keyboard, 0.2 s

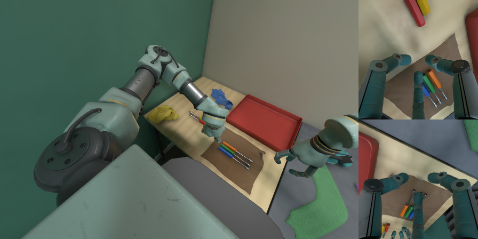R 433 485 169, 0 100 0, -75 0 -66, 40, tips 0 -28 147, 24 14 147, -24 14 146. L 179 534 342, 24 94 26, 62 -35 70, 30, tips 0 23 146, 20 -11 146, -20 -11 147. Base. Camera 591, 0 77 64, 100 0 0

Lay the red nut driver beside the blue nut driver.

L> a15 r1 w29 i1 l1
